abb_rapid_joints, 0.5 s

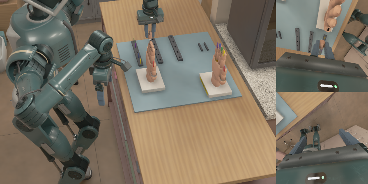R joints 129 64 -92 110 -61 114 -128, 353 -298 1219, 0 0 -100, 0 -100 0, 110. L joints 118 44 -106 102 110 -90 -14, 447 195 1103, 0 0 -100, -94 -35 -1, 18. Torso joints 423. Base. Camera 619 -1283 2215, -11 70 -70, 99 15 0
T_ROB_R: MoveAbsJ [129.1,63.8,-92.4,109.5,-61.4,114.2,-128.5], vmax, fine, tool0;
T_ROB_R: g_MoveTo 110.0;
T_ROB_L: MoveAbsJ [118.3,44.0,-106.0,102.4,110.0,-90.0,-14.1], vmax, fine, tool0;
T_ROB_L: g_MoveTo 17.7;
Set_torso [422.8];
Set_base [0.0,0.0,0.0];

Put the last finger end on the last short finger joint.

T_ROB_R: MoveAbsJ [129.0,63.9,-92.4,109.7,-61.5,114.0,-128.5], vmax, fine, tool0;
T_ROB_L: MoveAbsJ [118.6,36.7,-104.5,99.1,112.6,-89.6,-10.2], vmax, fine, tool0;
T_ROB_L: g_MoveTo 0.0;
Set_torso [424.1];
Set_base [-0.1,0.0,0.0];
